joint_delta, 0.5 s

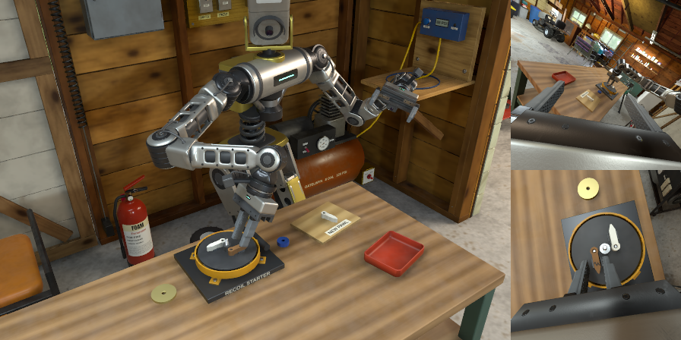R joints 50 73 -49 102 -122 111 124, 382 -494 81, -11 -44 -89, -97 25 0, 25. L joints 21 32 -3 118 -78 65 -22, 431 108 236, 28 -96 -7, -90 -29 32, 110. Torso joints 408. Base. Camera 1015 -1079 745, -61 62 -49, 73 69 -4

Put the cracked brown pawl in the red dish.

R483499493497494478508500
